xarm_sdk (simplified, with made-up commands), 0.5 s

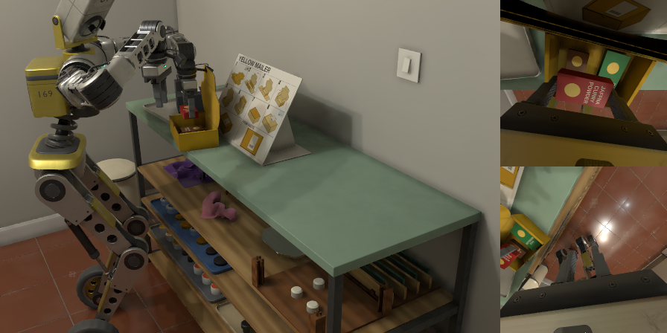R 298 -256 233, 3 0 -100, -34 -94 -1, 30. L 387 28 105, -1 1 -100, 14 -99 -1, 89. Base. Camera 332 -1915 751, 12 90 -41, 99 -15 -3
right.set_servo_cartesian([297.7, -256.3, 233.4, -179.5, -1.7, -20.0])
right.set_gripper_position(232)
left.set_servo_cartesian([386.7, 28.3, 105.1, -179.6, 0.4, 7.9])
left.set_gripper_position(687)
base.move(0.0, 0.0, 0.0)

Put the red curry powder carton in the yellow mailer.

right.set_servo_cartesian([297.6, -256.0, 233.4, -179.5, -1.7, -20.0])
left.set_servo_cartesian([394.5, 7.5, 95.4, -179.8, 0.0, 7.7])
left.set_gripper_position(666)
base.move(-0.1, 0.0, 0.0)
